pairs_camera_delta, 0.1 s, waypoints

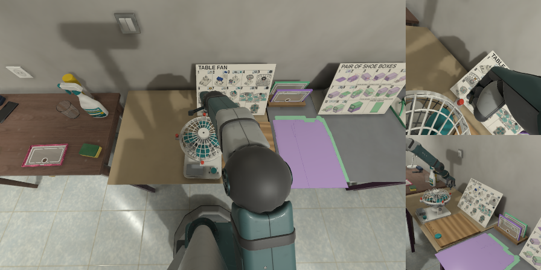R 9 -126 793, 0 42 91, -14 -90 42, 0, tips 21 44 81, 18 48 125, 6 44 74. Base. Head 90 65. Camera 884, 0 -42 -91

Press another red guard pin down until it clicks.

position x=+0 y=-6 z=-13 rotation rx=+0.4 ry=+0.3 rz=-0.7 thumb thumb_x=+0 thumb_y=+0 thumb_z=+0 index index_x=+0 index_y=+0 index_z=+0 middle middle_x=+0 middle_y=+0 middle_z=+0 | head pan=-0.2 tilt=+0.0
